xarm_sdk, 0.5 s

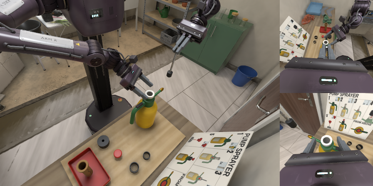R 519 -11 271, 69 44 -57, 54 -84 0, 72. L 514 129 427, 11 -81 -57, -99 -13 0, 7. Base. Camera 801 -316 729, -48 44 -76, 62 78 7
right.set_servo_cartesian([518.6, -10.7, 271.4, 179.8, -55.4, 32.8])
right.set_gripper_position(553)
left.set_servo_cartesian([513.6, 129.2, 426.6, 179.8, -55.2, -82.3])
left.set_gripper_position(51)
base.move(0.0, 0.0, 0.0)

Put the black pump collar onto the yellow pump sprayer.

right.set_servo_cartesian([491.7, -75.5, 289.7, 180.0, -42.9, 35.0])
left.set_servo_cartesian([527.8, 13.5, 412.8, 179.9, -55.2, -82.3])
left.set_gripper_position(0)
